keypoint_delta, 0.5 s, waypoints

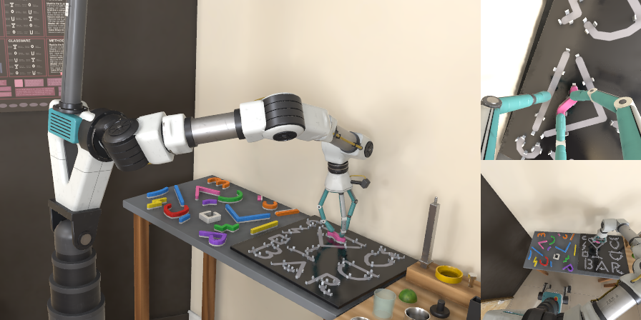R 341 788 1680, 13 99 9, -81 16 -56, 35, tips 0 -25 199, 21 11 200, -20 11 200. Base. Camera 833, 2 32 95, 100 -5 0

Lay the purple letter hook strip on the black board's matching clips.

R388482507478508496488496469t500500500i500502500m499501500 B500500500
